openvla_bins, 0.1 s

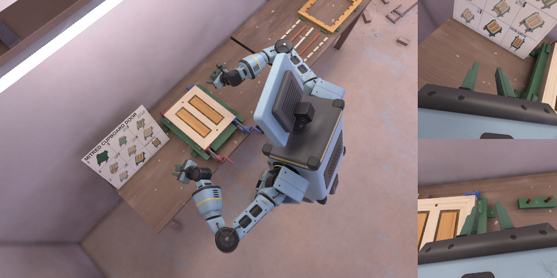R 9 -360 1617, -62 -14 77, 54 -79 29, 34. L -172 162 1398, -67 -2 74, 38 -87 32, 34. Base. Camera 2360, -3 -37 -93

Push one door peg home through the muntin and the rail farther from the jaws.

135 109 136 128 127 125 79 128 128 128 128 128 128 79 128 128 128
